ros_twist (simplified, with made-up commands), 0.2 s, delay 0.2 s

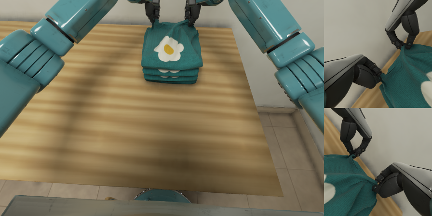R 744 -73 909, 14 8 -99, 94 29 16, 0, tips 16 41 123, 21 57 126, 2 55 125. L 745 61 912, 14 -8 -99, -94 28 -16, 0, tips 13 -50 120, 23 -54 125, 5 -53 124. Base. Camera 190 3 1221, 51 2 -86, 5 -100 0

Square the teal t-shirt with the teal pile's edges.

right_twist: {linear: {x: 0.008, y: -0.001, z: -0.019}, angular: {x: 0.00, y: -0.04, z: 0.00}}
right_gripper: {position: 0.000}
right_thumb: {thumb_x: 0.000, thumb_y: 0.000, thumb_z: 0.000}
right_index: {index_x: 0.000, index_y: 0.000, index_z: 0.000}
right_middle: {middle_x: 0.000, middle_y: 0.000, middle_z: 0.000}
left_twist: {linear: {x: 0.009, y: 0.003, z: -0.016}, angular: {x: -0.04, y: -0.03, z: -0.04}}
left_gripper: {position: 0.000}
left_thumb: {thumb_x: 0.000, thumb_y: 0.000, thumb_z: 0.000}
left_index: {index_x: 0.000, index_y: 0.000, index_z: 0.000}
left_middle: {middle_x: 0.000, middle_y: 0.000, middle_z: 0.000}
cmd_vel: {linear: {x: 0.000, y: 0.000}, angular: {z: 0.00}}
